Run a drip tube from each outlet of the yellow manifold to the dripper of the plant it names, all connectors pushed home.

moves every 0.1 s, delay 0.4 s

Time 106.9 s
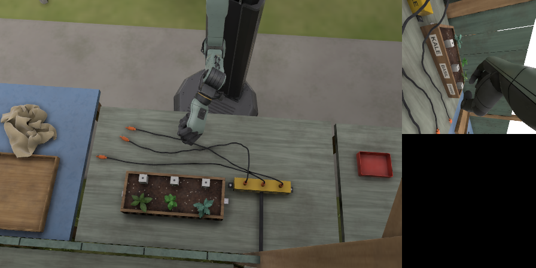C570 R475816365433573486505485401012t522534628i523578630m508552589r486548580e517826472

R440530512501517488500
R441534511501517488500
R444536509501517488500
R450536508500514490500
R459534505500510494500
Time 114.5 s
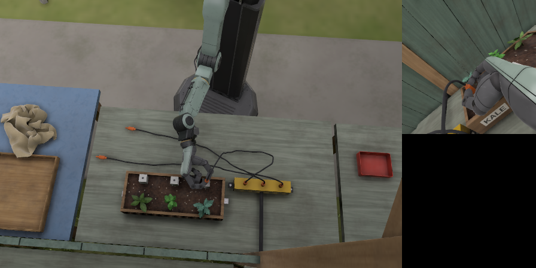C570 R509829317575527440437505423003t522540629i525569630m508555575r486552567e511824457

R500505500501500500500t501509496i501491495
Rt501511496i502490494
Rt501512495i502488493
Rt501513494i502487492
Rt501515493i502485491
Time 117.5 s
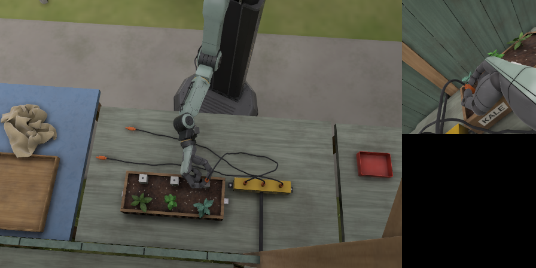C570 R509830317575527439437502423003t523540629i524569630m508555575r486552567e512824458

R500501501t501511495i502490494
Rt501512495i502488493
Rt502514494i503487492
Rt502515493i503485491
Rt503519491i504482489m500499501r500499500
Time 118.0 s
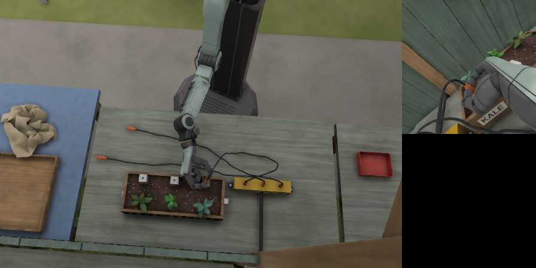C570 R509831317575527439437502423003t523540629i525569630m508555575r486552567e512824458

R499502502t503523488i502479485
R497504502t503526485i502476482
R498505503t504526485
hold
hold
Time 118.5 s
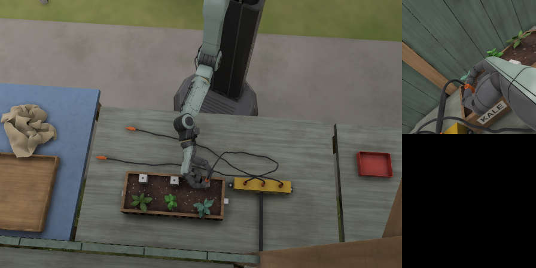C570 R509831318575527439437502423002t524541628i526568631m508554576r486552568e512824458

hold
hold
hold
R500507503
R500511503
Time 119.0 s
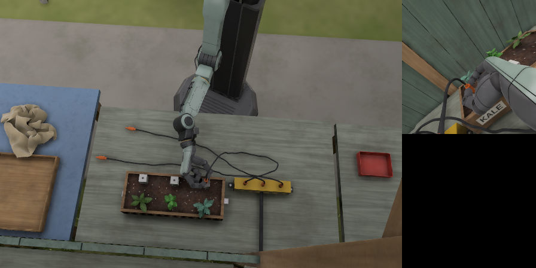C570 R509831318575527439437502423001t523542628i525569631m508554576r486551568e512824458

R500512503
R501514504
R501516505
R502518505
R502518504
R501517504
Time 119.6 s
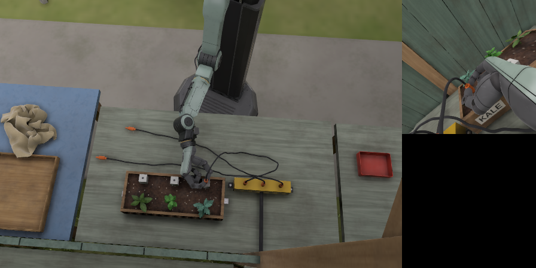C570 R509833318575527439436501423000t525542628i525569631m508554576r486551568e512824458

R501517505
hold
hold
R501509503t499513493i502485492
R500501501t499500500i500499500
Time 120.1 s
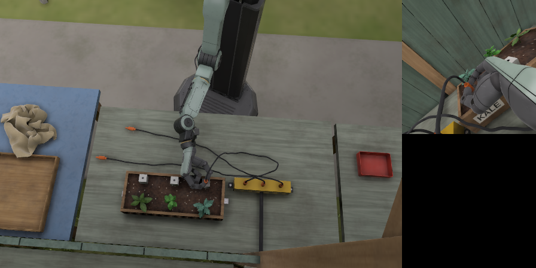C570 R509835318575527439436500423000t527543628i525570631m508554576r486551568e512824458

R500500501t500499500i501500500
Ri501501500
Rt501500499
Rt500499499i499500499
Rt500495500i499504499m500500501r500500501
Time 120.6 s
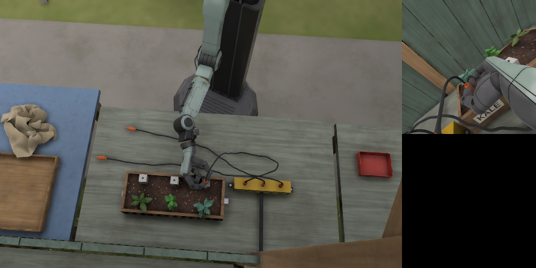C570 R508834318575528440437502423002t526541628i525571632m508554576r486551568e512824458

Rt498492500i499508498m500499506r500498505
Rt497494501i499508498m500500507r500499506
Rt496498501i499503500m500500507r500499506
R496499504m500500507r500499506
R488497511i500498500m500499506r500499506
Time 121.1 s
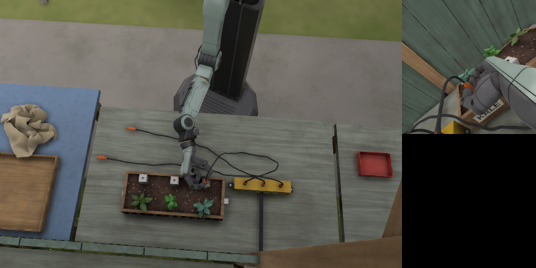C570 R509835318575528440437502423009t526537628i524576631m508553578r486551569e512824459

R480494520r500499504
R474490528i500499500
R468486536501499503500
R464484542503497508500m500500501r500500501
R464483544506496514500
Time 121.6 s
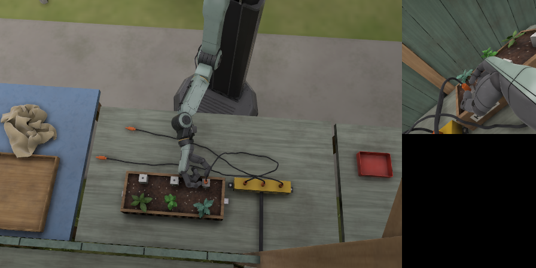C570 R504833323575528439436502423012t523534629i523579630m508552588r486549579e512825462

R465484543508494520500
R465486542510493523500
R465488541511493525500
R464490541511493525500
R464493540511493525500
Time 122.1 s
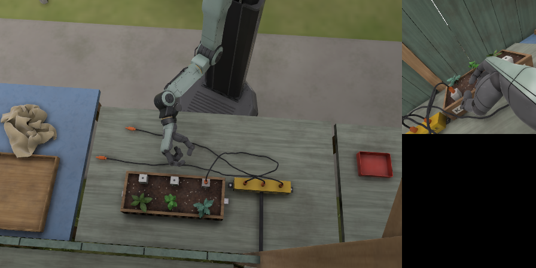C570 R485826346570547446441496420012t523535629i523578631m508552590r486549580e512826468

R462497539511493525500
R461502538511492525500
R460507535512492525500
R459512532512493525500
R459519529511494525500
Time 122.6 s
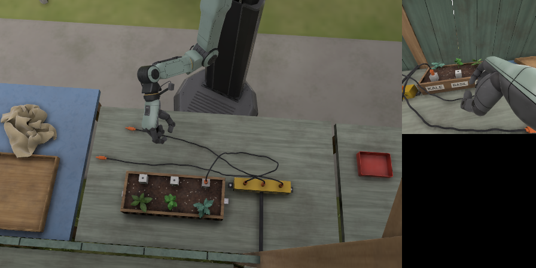C570 R464823369544583465454487412012t523535629i523578631m508552590r486549580e505825466

R460525524511494525500
R463531518511493525500
R466536513511493525500
R471538507510494522500
R477537502508496519500
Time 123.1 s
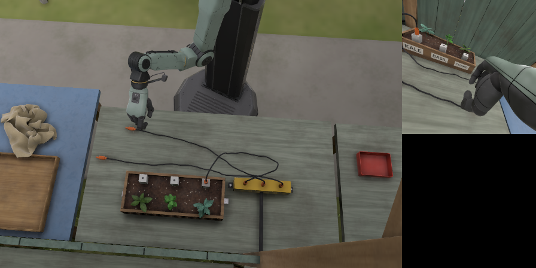C570 R441832387505599487471489405012t523535629i523578631m508552590r486549580e502824466

R484533498506497514500
R491526496503498509500
R496517496501499505500
R499508498
hold
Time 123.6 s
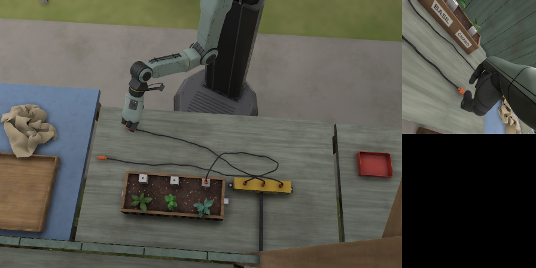C570 R425851391470595502484497401012t523535629i523578631m508552590r486549580e507825469

hold
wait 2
R494507495
R490514491501500500500
R493516493
R498514497t499501500i500498500
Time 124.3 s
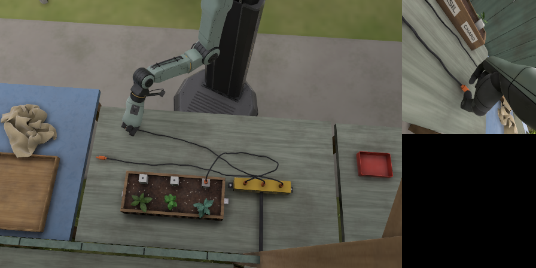C570 R424855390466594502485497401012t523535629i523578631m508552590r486549580e508825469

R500511500t500504500i501495500
R500507501i501495500
R500504501t500504500i501495500
Ri501495500
Ri500495500
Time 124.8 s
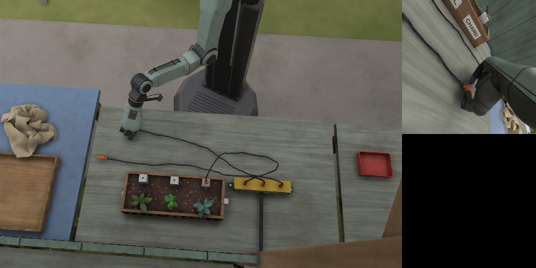C570 R421862387466594503485498401011t522535629i523577631m508552590r486549580e507825468

Rt500499500i500495501
Rt500503498i500496498m500500499r500500498
Rt502509495i502491495m500500496r500500496
Rt502515492i503488492
Rm500500496r500500496
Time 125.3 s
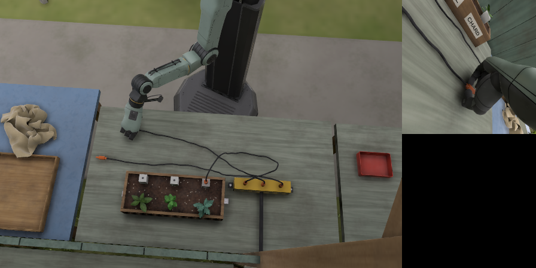C570 R421863387466594503485497401003t522539629i524571630m508552590r486549580e507825468

Rt501515493i502486493m500500496r500500497
Rt501515494m500500496r500500497
R500500500m500500496r500501497
R501491498499500498500m500500496r500501497
R502481496498501495500
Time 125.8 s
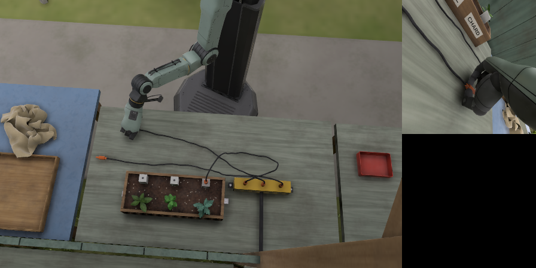C570 R421863387466594503485497401001t522541627i526569629m508552585r486549575e507825468

R505474492496503491500t502510496i502489494m500500496r500501497
R509471487494504486500t502506498i502493497r500501497
R514470480493505481500t502505498i501493497m500501497r500501497
R517471474492506478500t502507497i502492496r500501498
R520474469491506477500t502509496i502490495m500502499r500501499
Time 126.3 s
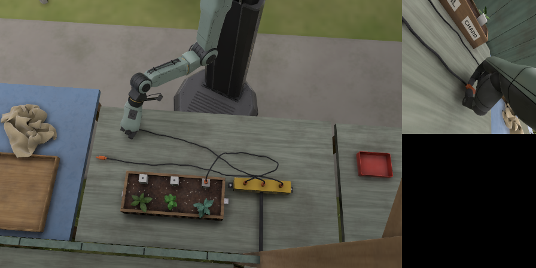C570 R422858386471596501483496401001t521541628i524569630m508552579r486550571e504825466

R523476467491506477500t501511495i502489494m500501500
R524478467490506476500t502512494i502488493
R525481466490507476500t502514494i502486492
R526484465490507477500t502515493
R526485465490506477500t502516493i502484491
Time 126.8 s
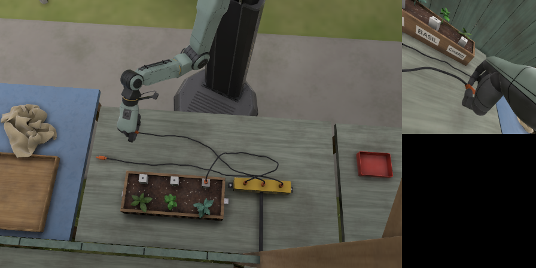C570 R432843372507599488470490405002t522540628i525569631m508554575r486551567e494822458

R526486465490506476500
R527488464490507476500
R528490464490507477500
R528491464490507477500
R529493465490507478500t506515493
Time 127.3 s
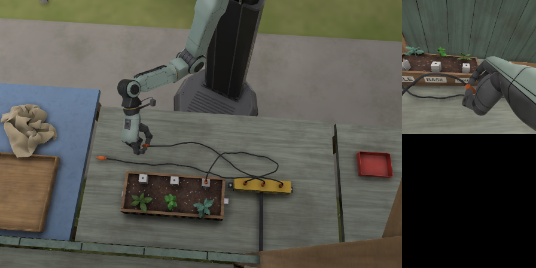C570 R448832352546583468455491411001t521541628i528568631m508554576r486552567e492820453

R528496467491507479500
R526499472492506482500
R523502476493505485500i497484490
R519504481495504490500
R514505486497503495500t506515493
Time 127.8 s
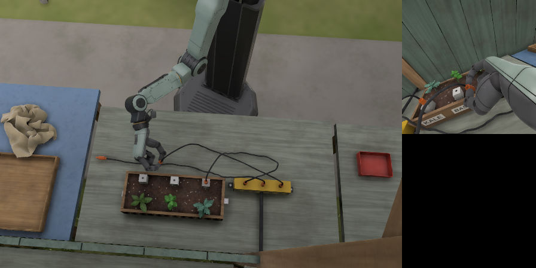C570 R465826332571550449442499418000t520542628i531568631m508554576r486552567e496820450

R508503493t506513495i501486491
Rt505509497i501490494m500500499
Rt503506498i499492496
Ri498492495
Rt502508497i500493496
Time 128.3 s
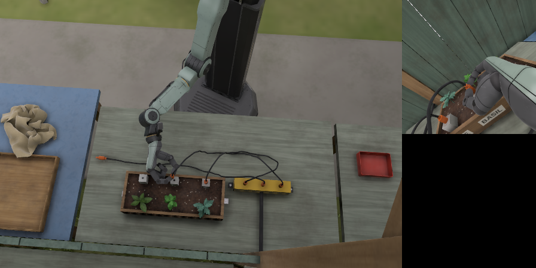C570 R476826320575530441437504422001t522541628i526569631m508554576r486552567e499821449

Rm500500501
hold
R500500500
hold
hold
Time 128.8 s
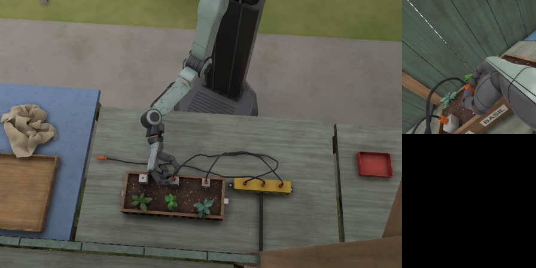C570 R476826320575530441437504422003t524540629i524568631m508554575r486552567e499821450

R500502499497500501500
R500504499493500503500
R500505499493500504500t501509496i501492495
R499505500495500503500t501511495i502491494
R500505500t501512495i502489494
R500506500t502514494i503488493
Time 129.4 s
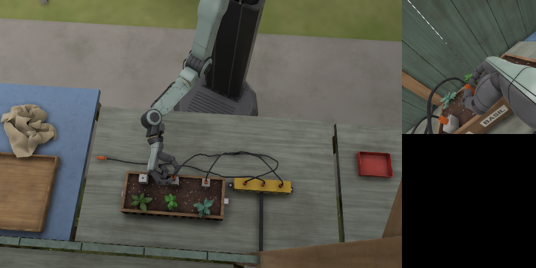C570 R476826320574529440437500422003t524540629i524568631m508554576r486552567e500821450

R501505500t501512495
R500504500t501508497i501492496m500500499
R500504500t501507497
R500504500
Rt502509497i502491495
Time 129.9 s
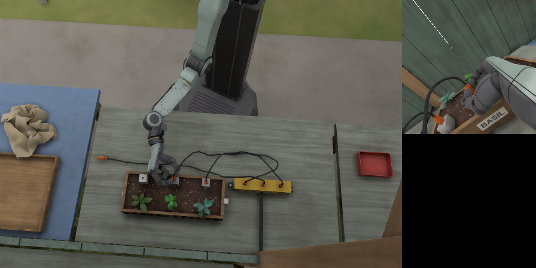C570 R476829320574528438437493422002t524540629i526569631m508554576r486552567e500821450

Rt500511496i502489494m500500501
Rt500512495i502488493
R501503500t500514494i503486492
Rt500515493i503485491
Rt500516492i503484490
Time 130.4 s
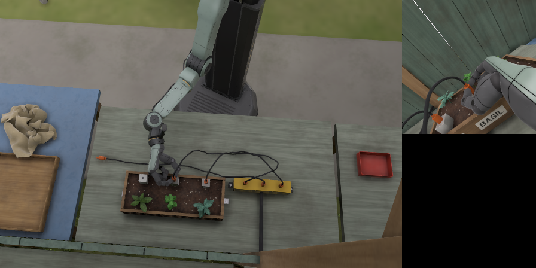C570 R476830320573527438437493423002t525540629i525569631m508554575r486552567e500821450

Ri499484489
hold
hold
hold
hold
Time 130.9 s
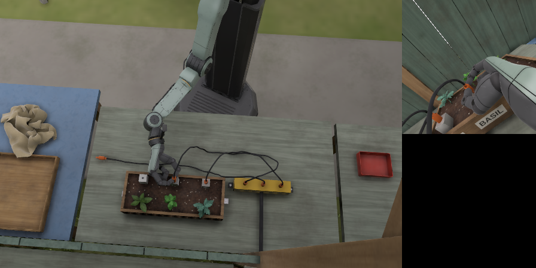C570 R476830320573527438437493423002t524541629i525569631m508554576r486552567e500821450

hold
R500497500
R500492500
R500492500t501513494i503485490
Rt500508496i502489493m500500499
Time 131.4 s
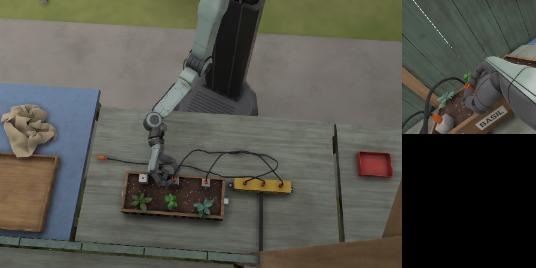C570 R476830320573527438437493423002t524541629i524569631m508554576r486552567e500821450

Rt500506498i501491495
hold
R500500500
Rm500500501
hold
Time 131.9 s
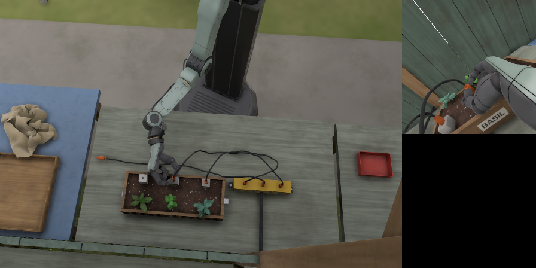C570 R476828320573528438437494423002t523541629i526569631m508554575r486552567e500821450

hold
R500501501502500498500
R500501502504500496500
R500501502505500496500
R501502501504500497500
